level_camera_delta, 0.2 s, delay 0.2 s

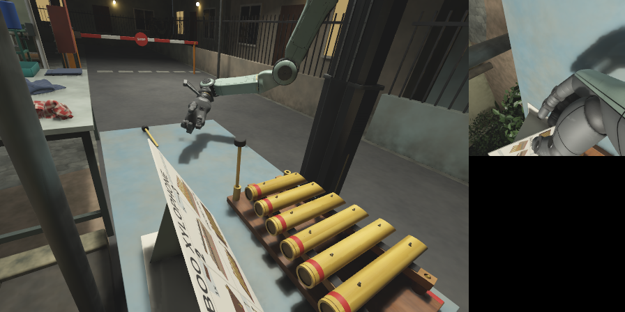R -143 283 795, 2 -24 -97, -24 94 -24, 30, tips 20 31 149, 31 80 150, 8 80 150, -14 49 79. Base. Camera 463, 4 48 88, 100 -9 0

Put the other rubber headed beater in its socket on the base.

R445498549524487549500t500500500i500500500r500500500 B500500500
